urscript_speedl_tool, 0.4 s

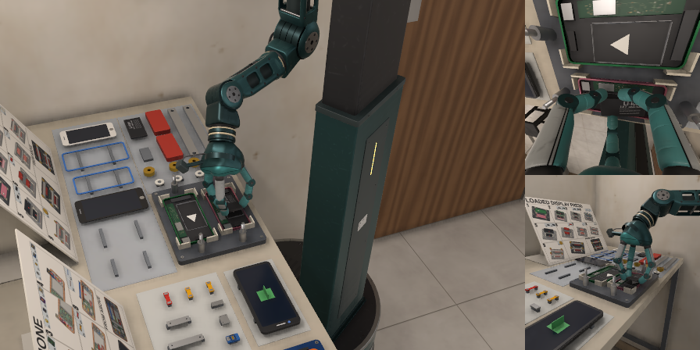R -51 996 1110, 8 98 -19, 14 18 97, 34, tips 0 -18 153, 16 9 152, -34 19 153. Base. Camera 1030, 2 63 77, 100 -3 0

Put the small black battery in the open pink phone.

speedl(in_tool([0.000, 0.000, 0.002, 0.00, 0.00, 0.00]), a=5)
rq_move(199)
set_thumb([0.000, -0.016, 0.003])
set_index([0.007, 0.004, 0.003])
set_middle([-0.028, 0.015, 0.007])
set_base([0.000, 0.000, 0.000])
